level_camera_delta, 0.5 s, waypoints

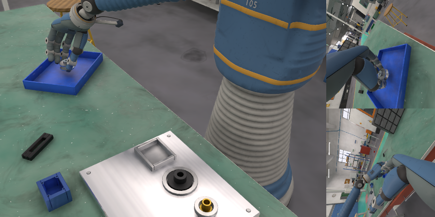R -198 372 1351, 22 -4 -97, -88 43 -21, 154, tips 26 -17 196, 37 167 198, 7 168 200, -22 168 194. L -380 587 1106, -34 92 -20, 58 4 -82, 44, tips 26 -39 198, 37 -112 201, 7 -105 199, -22 -102 193. Camera 628, 0 59 81, 100 -1 0

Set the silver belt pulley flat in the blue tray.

R500500500500500500500t500500500 L500528501501500501485t502483496i500515497m500504499
